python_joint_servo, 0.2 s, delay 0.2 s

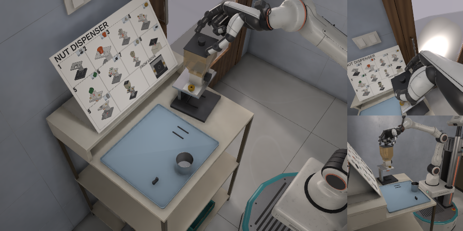R joints 2 -16 92 2 54 28, 620 92 328, 42 63 -65, 84 -54 2, 53, tips 22 15 176, 22 118 178, 9 62 104, -14 57 92, -30 55 82. Torso joints 206. Camera 114 838 1138, 38 -45 -81, -76 -65 0
arm.servo_j([0.031, -0.271, 1.604, 0.040, 0.941, 0.495])
arm.gripper.move(0.053)
arm.move_thumb(0.022, 0.015, 0.176)
arm.move_index(0.022, 0.118, 0.178)
arm.move_middle(0.009, 0.062, 0.104)
arm.move_ring(-0.014, 0.057, 0.092)
arm.move_little(-0.030, 0.055, 0.082)
torso.move(0.206)

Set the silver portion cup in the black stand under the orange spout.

arm.servo_j([0.035, -0.270, 1.596, 0.040, 0.951, 0.490])
arm.gripper.move(0.057)
arm.move_thumb(0.021, 0.013, 0.176)
arm.move_index(0.022, 0.119, 0.178)
arm.move_middle(0.009, 0.062, 0.105)
arm.move_ring(-0.014, 0.057, 0.093)
arm.move_little(-0.030, 0.055, 0.084)
